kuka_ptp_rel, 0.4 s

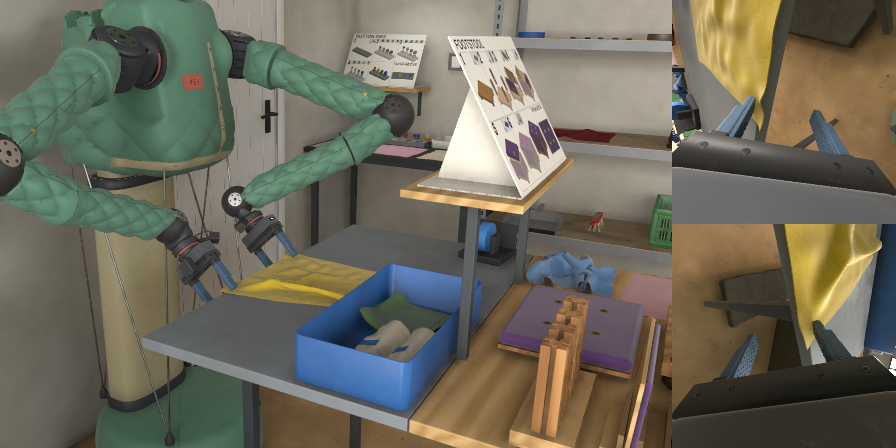R joints 56 67 -123 140 -21 -76 19, 413 -286 782, 72 -1 -70, 70 0 72, 77. L joints 77 7 -139 132 -164 102 54, 415 -16 782, 71 0 -70, -70 0 -71, 77. Torso joints 761. Base. Camera 1310 -1423 1385, -44 85 -28, 88 47 2

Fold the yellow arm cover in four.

R: PTP_REL {A1 0.65, A2 0.44, A3 0.48, A4 0.40, A5 0.99, A6 0.50, A7 -0.43}
R: GRIP(47.8)
L: PTP_REL {A1 0.71, A2 0.29, A3 0.59, A4 0.30, A5 0.72, A6 -0.29, A7 -0.54}
L: GRIP(48.1)
